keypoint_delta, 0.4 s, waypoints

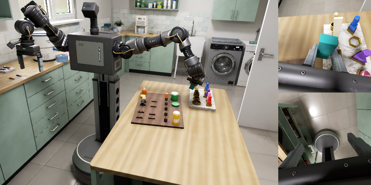R -561 341 1065, 0 100 0, -96 0 29, 110. L 424 539 1436, 12 64 76, 90 25 -36, 33. Base. Camera 665, 1 40 92, 100 -3 0

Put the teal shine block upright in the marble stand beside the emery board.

R500500500501500499501500500 L527523500511471518522498500 B500500500
